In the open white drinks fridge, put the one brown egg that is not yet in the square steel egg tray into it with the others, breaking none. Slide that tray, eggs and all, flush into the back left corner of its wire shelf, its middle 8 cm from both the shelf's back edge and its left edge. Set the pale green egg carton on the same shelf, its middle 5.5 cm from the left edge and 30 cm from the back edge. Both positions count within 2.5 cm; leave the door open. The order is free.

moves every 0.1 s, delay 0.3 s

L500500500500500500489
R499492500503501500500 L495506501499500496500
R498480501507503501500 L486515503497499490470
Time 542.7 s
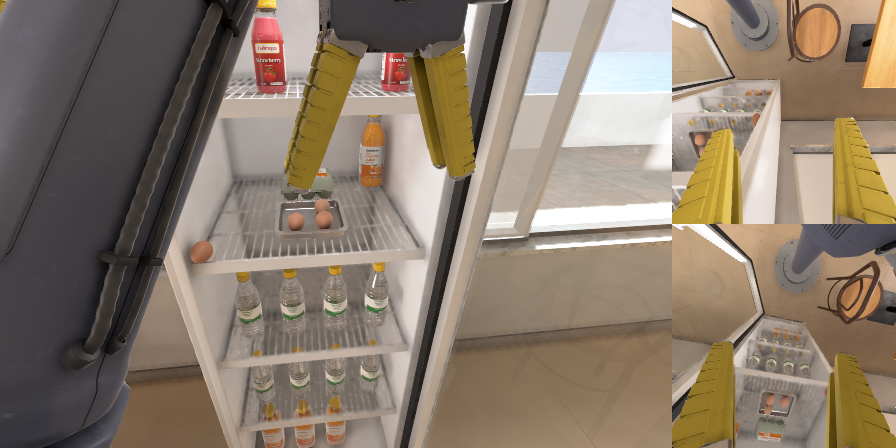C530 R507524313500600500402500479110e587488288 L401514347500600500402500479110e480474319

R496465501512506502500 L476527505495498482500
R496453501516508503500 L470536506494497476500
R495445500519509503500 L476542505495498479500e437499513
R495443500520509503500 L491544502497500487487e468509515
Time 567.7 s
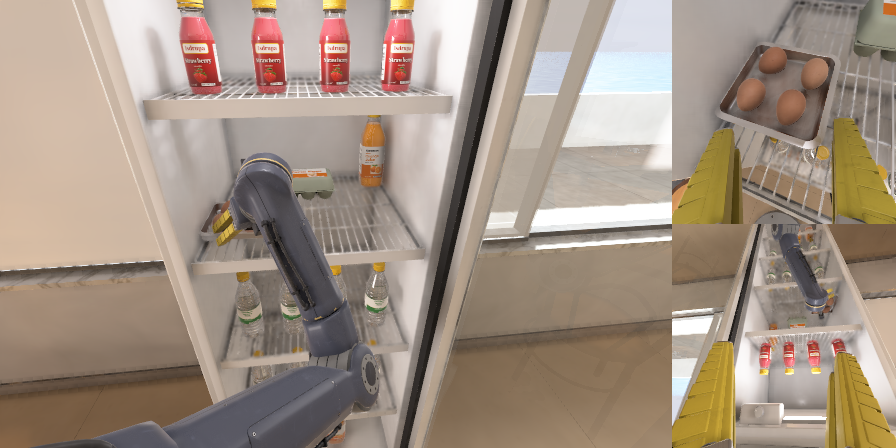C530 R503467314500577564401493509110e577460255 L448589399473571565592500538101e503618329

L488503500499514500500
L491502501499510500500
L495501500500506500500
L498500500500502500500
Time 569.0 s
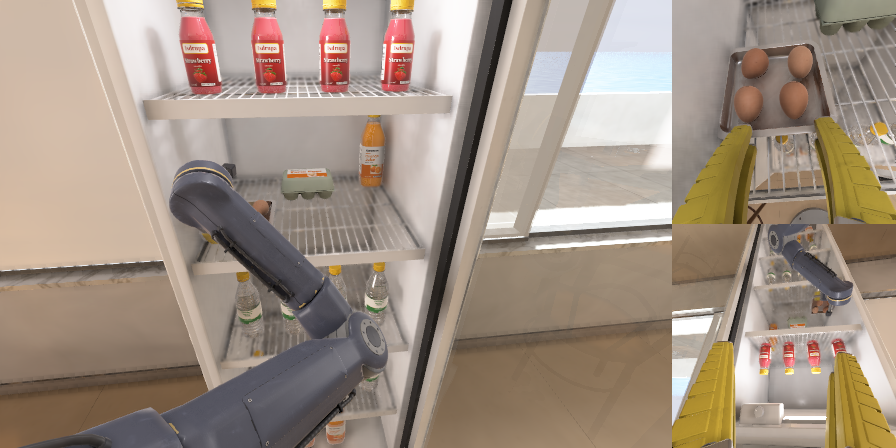C530 R503467314500577564401493509110e577460255 L441591401492573568599501511075e503608336

L488501538497499502500e486489515
L487500542498500502500e485487516
L487500544500500502500e484486516
L488500547e483486516
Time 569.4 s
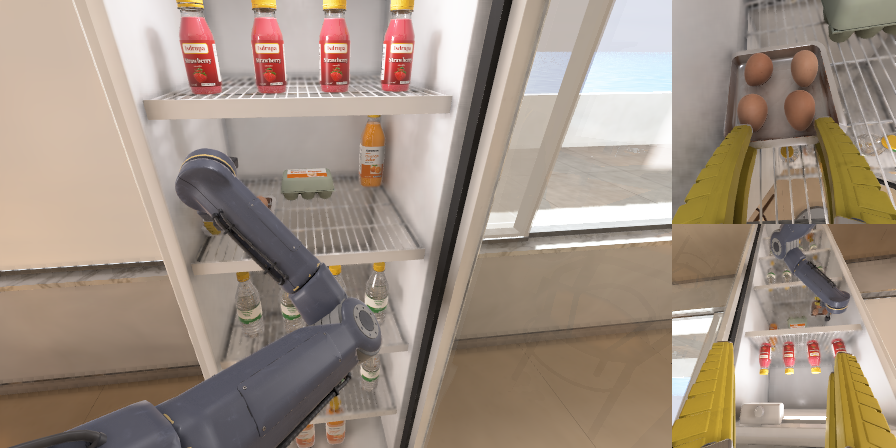C530 R503467314500577564401493509110e577460255 L438591412490575565599504512075e499602341

L490501548e483485515
L492500547e483484515
L494499544503500500500e483485513
L496499541504500499500e484486512
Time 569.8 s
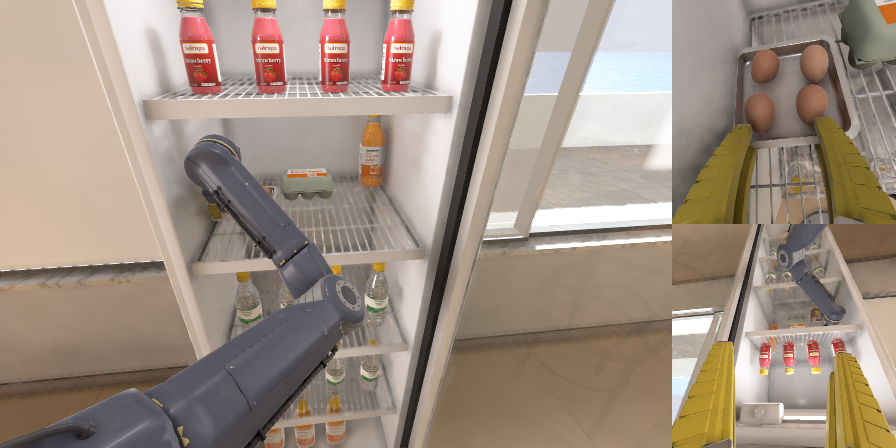C530 R503467314500577564401493509110e577460255 L432591434488576564599506511075e492595349

L498499538504500498500e486487510
L500499533504500498500e487488509
L501498527504500498500e490490507
L502499520503500498500e492493505
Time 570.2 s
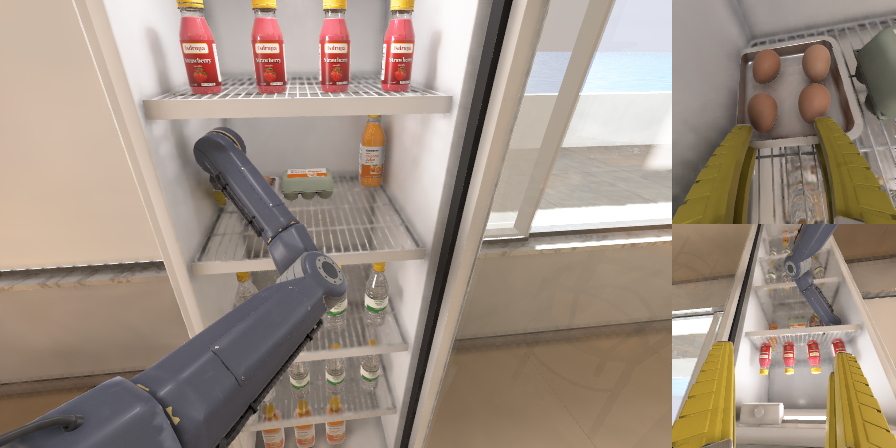C530 R503467314500577564401493509110e577460255 L431591450489575565599504512075e485588354

L501499514503500498500e494495503
L500499508
hold
hold
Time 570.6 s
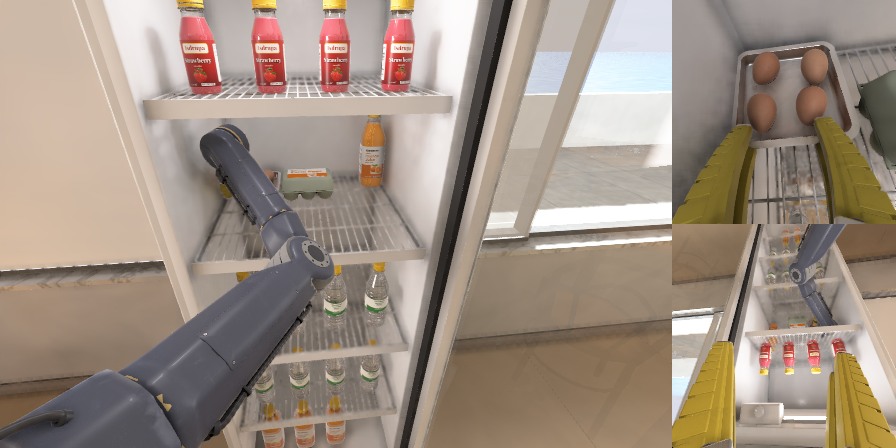C530 R503467314500577564401493509110e577460255 L431591461491573568599501512075e481584357

hold
hold
hold
hold
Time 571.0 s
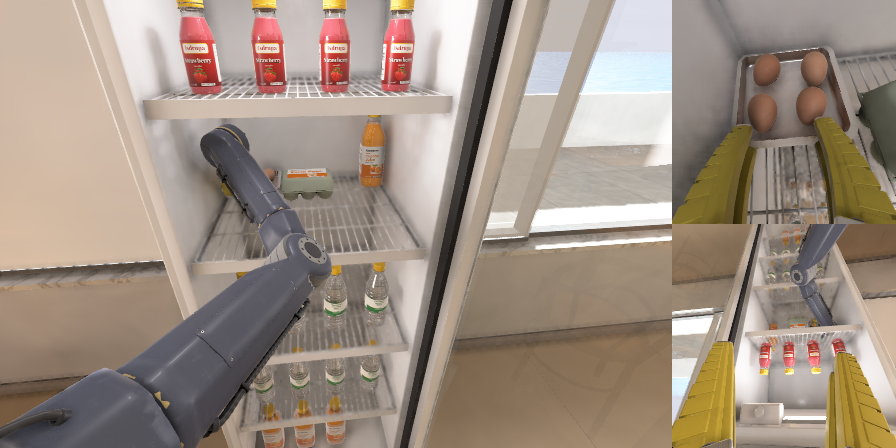C530 R503467314500577564401493509110e577460255 L431591462492572569599500512075e481584357

hold
hold
L507486497502503500460
L513473496505507500460
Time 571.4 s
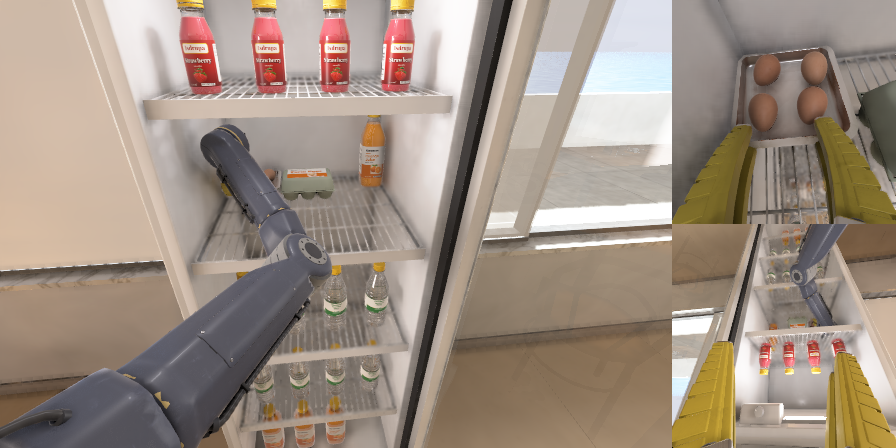C530 R503467314500577564401493509110e577460255 L431591462492572569599500512075e481584357

L517470502505509500460
L517478512504510500460
L518486525503513500460
L519493534502515500465
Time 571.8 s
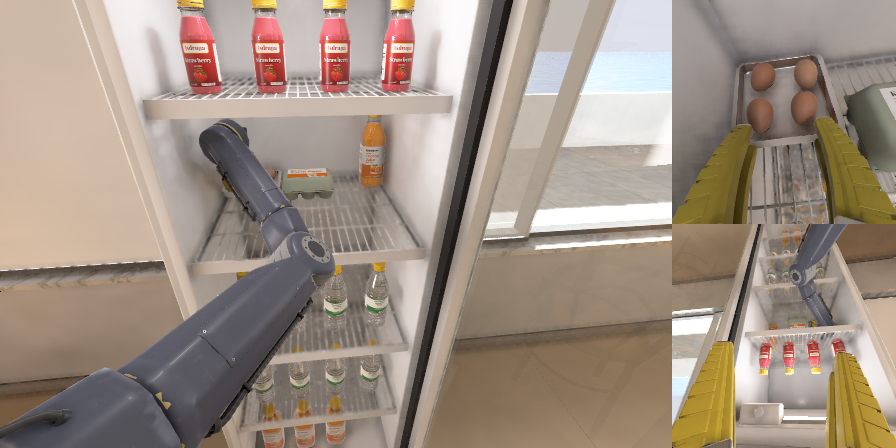C530 R503467314500577564401493509110e577460255 L435584461496569573600500505067e483581357

L520496539501515500500
L520497539502515499500
L521499532502512499500
L521501524501508500500
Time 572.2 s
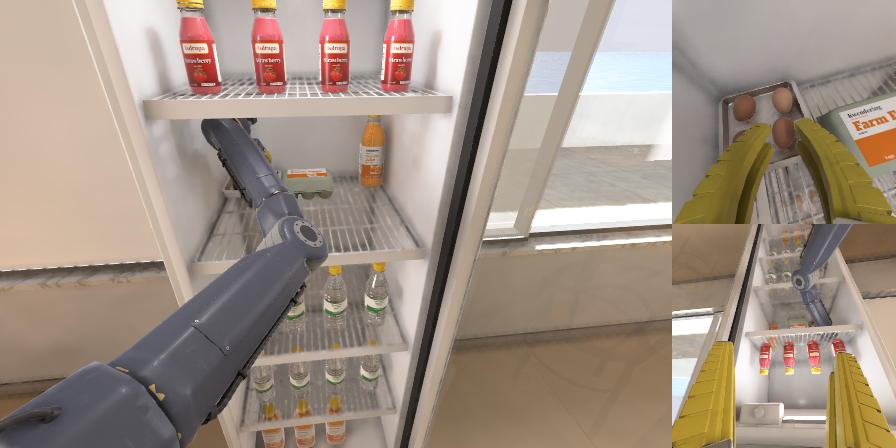C530 R503467314500577564401493509110e577460255 L444578475512567574599500483015e474572361

L522503516500505500500
L520504510
L519505507500500500500
L519505505
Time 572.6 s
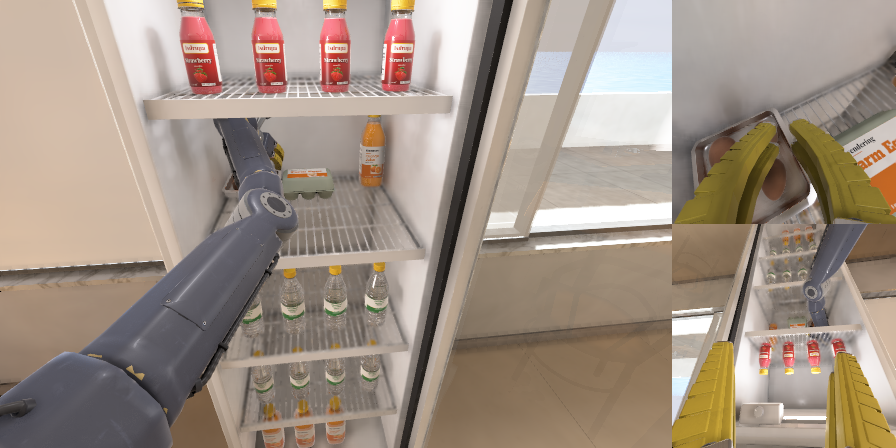C530 R503467314500577564401493509110e577460255 L453578486522566571595500470015e464563364

L514504497499500500500
L508502489
L505501484
L504501481
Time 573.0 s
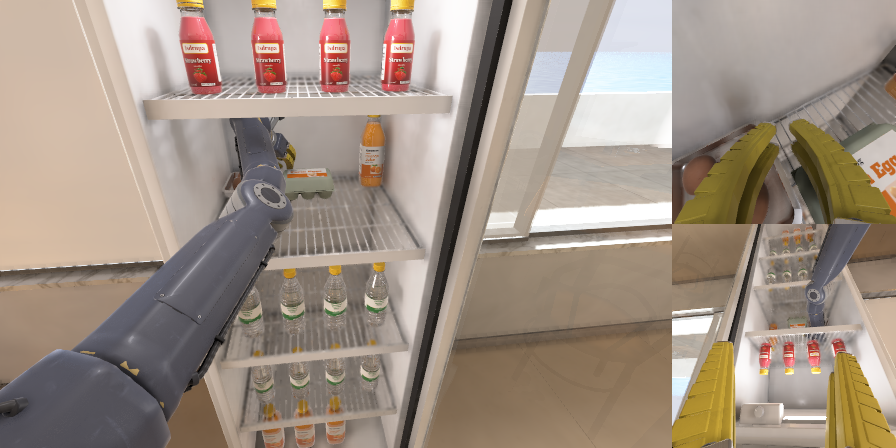C530 R503467314500577564401493509110e577460255 L460580488522567571595500470015e466562364

L503501480
L502502480
L502502480
L502502480
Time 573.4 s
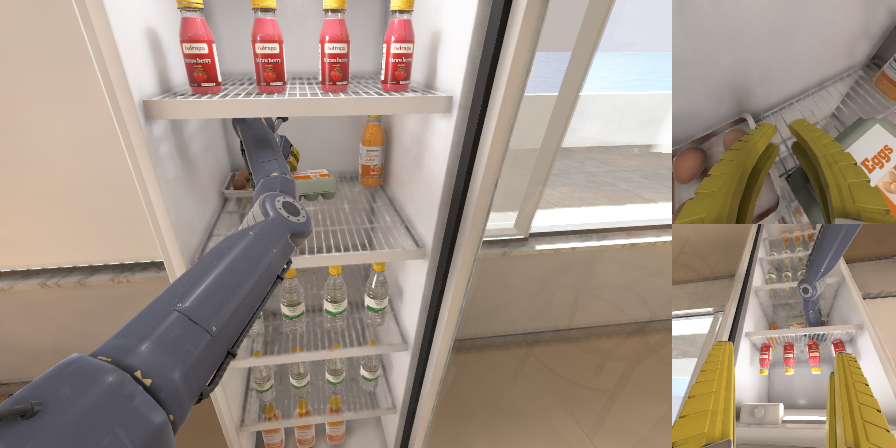C530 R503467314500577564401493509110e577460255 L462580480522567571595500470015e476570361

L503502481
L503501481500501501510
L503498484501502500500
L503494488503505499525
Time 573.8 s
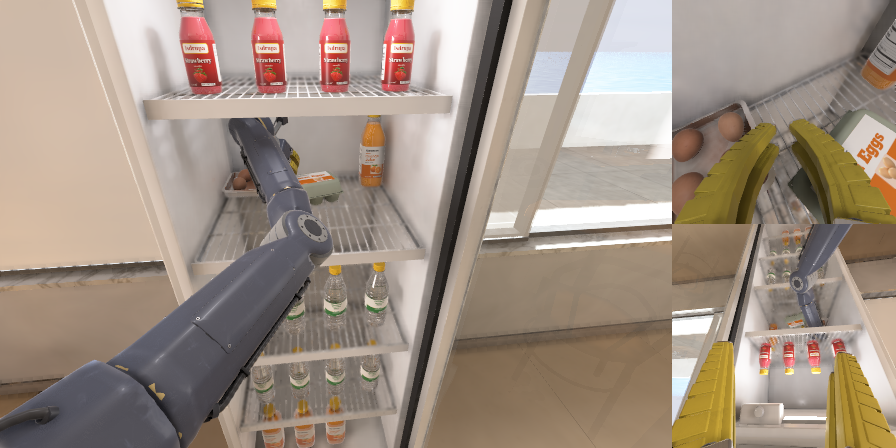C530 R503467314500577564401493509110e577460255 L463580471523567571595499470015e484575358

L504488493505510498500
L507484496506514497540
L511486494505517497539
L516492489502518498540
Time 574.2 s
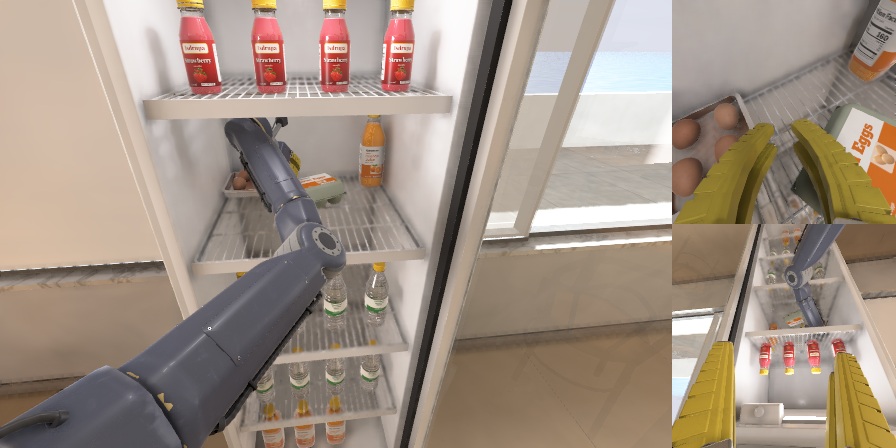C530 R503467314500577564401493509110e577460255 L464578465529563572593500463039e486578356

L519497486500519498540
L520498484499519498530
L520499483499519498500
L520499484499518499500
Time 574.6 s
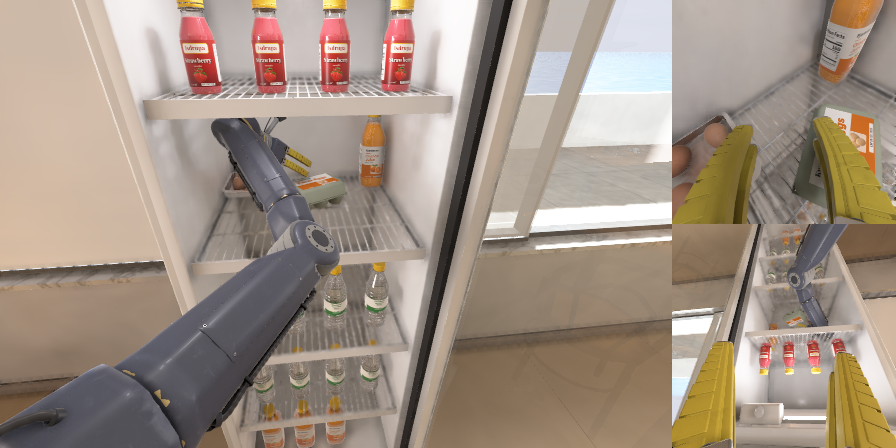C530 R503467314500577564401493509110e577460255 L471573461548559565580499440093e482578358

L512500491499511499500
L504500497
hold
L500500500500501500500
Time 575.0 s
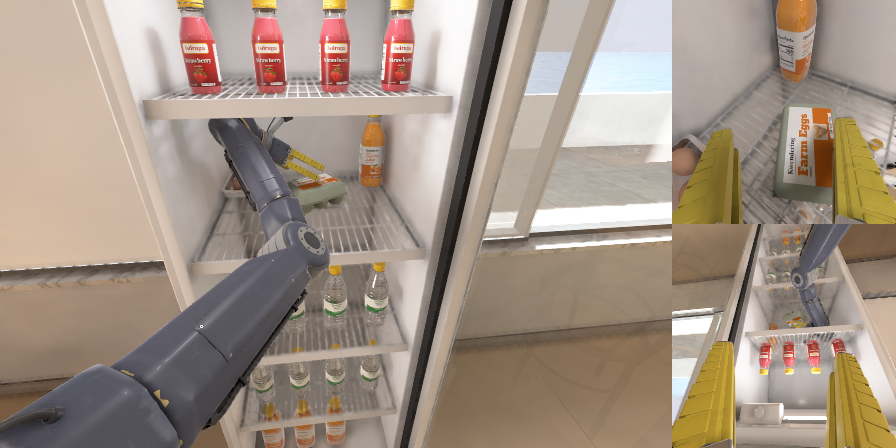C530 R503467314500577564401493509110e577460255 L478573455562559552565498424110e478579359

hold
hold
L510503494501504501500
L519505489501507502500
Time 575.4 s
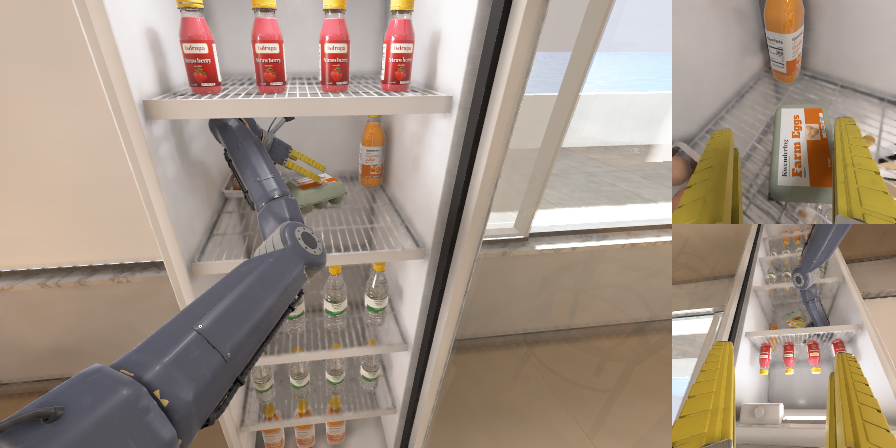C530 R503467314500577564401493509110e577460255 L478573455563559551564497423110e478579359

L519509490501507501500
L513512496501504501500
L507515500500502501500
L506516502
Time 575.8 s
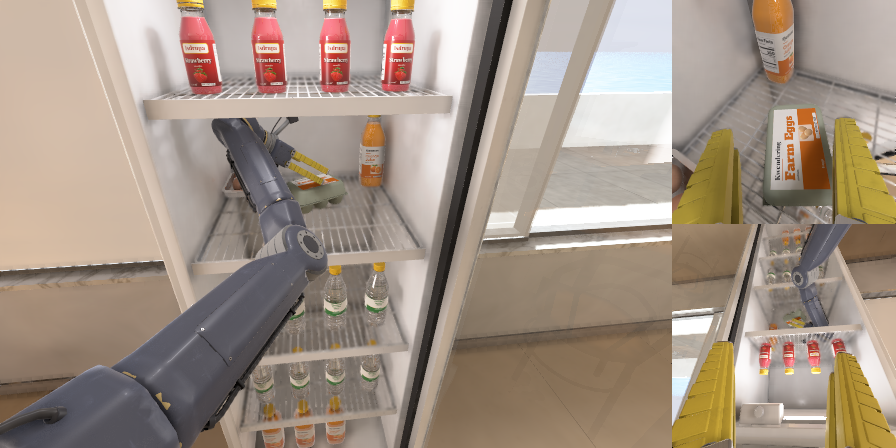C530 R503467314500577564401493509110e577460255 L483574452565559547559499419110e480582358

L505517503499500501500
L504516503
L503509502
L501503501
